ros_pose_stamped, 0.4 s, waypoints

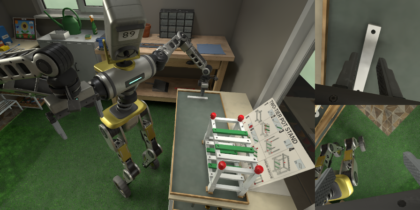R 247 -319 474, 0 0 -100, 0 -100 0, 110. L 181 584 60, 0 0 -100, 58 -81 0, 31. Base. Camera 651 -405 844, -53 54 -66, 72 69 -1
right_pose: {position: {x: 0.2470, y: -0.3186, z: 0.4738}, orientation: {x: -1.000, y: 0.000, z: 0.000, w: 0.000}}
right_gripper: {position: 0.1100}
left_pose: {position: {x: 0.1811, y: 0.5837, z: 0.0600}, orientation: {x: 0.952, y: 0.306, z: -0.002, w: 0.000}}
left_gripper: {position: 0.0309}
base: {forward: 0.0000, left: 0.0000, turn_left: 0.000}

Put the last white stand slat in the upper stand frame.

right_pose: {position: {x: 0.2470, y: -0.3184, z: 0.4738}, orientation: {x: -1.000, y: 0.000, z: 0.000, w: 0.000}}
left_pose: {position: {x: 0.1809, y: 0.5821, z: 0.0240}, orientation: {x: 0.952, y: 0.306, z: -0.002, w: 0.000}}
